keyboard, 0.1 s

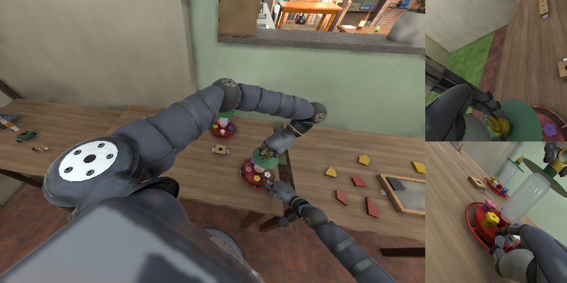R 283 699 238, -11 95 29, -32 -31 90, 0, tips 33 78 94, 29 110 121, 5 40 64, -10 38 58, -22 37 54. L 235 508 336, 1 100 -1, 92 0 40, 24, tips 16 -27 124, 24 -65 125, 6 -67 125, -10 -43 56, -22 -42 51. Base. Head 41 52. Camera 1506, 0 79 62, 100 0 0

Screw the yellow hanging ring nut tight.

R> index 0 -1 1 L> z4 index 0 -1 0
